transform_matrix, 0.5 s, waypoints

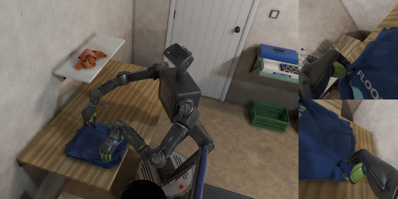R 574 -106 78, -15 -9 -98, 85 49 -18, 27, tips 12 25 123, 24 66 127, 2 68 127, -13 66 122, -28 68 110. L 537 201 87, 11 10 -99, -77 -62 -15, 0, tips 16 -38 125, 21 -54 127, 4 -51 127, -13 -47 122, -28 -49 109. Base. Camera 628 1110 1327, -27 -71 -65, -95 29 7
right matrix: -0.499 0.853 -0.154 0.574 0.866 0.491 -0.091 -0.106 -0.002 -0.179 -0.984 0.078; gripper: 0.027; thumb: 0.012 0.025 0.123; index: 0.024 0.066 0.127; middle: 0.002 0.068 0.127; ring: -0.013 0.066 0.122; little: -0.028 0.068 0.110
left matrix: 0.627 -0.771 0.112 0.537 -0.779 -0.619 0.099 0.201 -0.007 -0.150 -0.989 0.087; gripper: 0.000; thumb: 0.016 -0.038 0.125; index: 0.021 -0.054 0.127; middle: 0.004 -0.051 0.127; ring: -0.013 -0.047 0.122; little: -0.028 -0.049 0.109
base: 0.000 0.000 0.000

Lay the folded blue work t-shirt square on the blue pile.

right matrix: -0.403 0.884 -0.236 0.564 0.915 0.389 -0.106 -0.108 -0.002 -0.259 -0.966 0.080; gripper: 0.033; thumb: 0.014 0.022 0.124; index: 0.022 0.071 0.126; middle: 0.003 0.071 0.126; ring: -0.013 0.070 0.122; little: -0.028 0.073 0.109
left matrix: 0.628 -0.770 0.112 0.537 -0.779 -0.620 0.100 0.201 -0.007 -0.150 -0.989 0.087; thumb: 0.022 -0.086 0.096; index: 0.019 -0.026 0.112; middle: 0.005 -0.034 0.117; little: -0.028 -0.048 0.109
